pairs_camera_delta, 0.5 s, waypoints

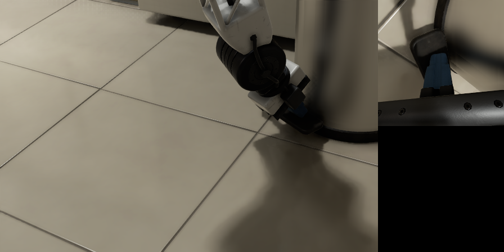R 204 -35 1085, 54 45 72, 63 -77 1, 0. Camera 684, -8 -81 -58

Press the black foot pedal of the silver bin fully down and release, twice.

position x=+1 y=+12 z=+8 grip=+1
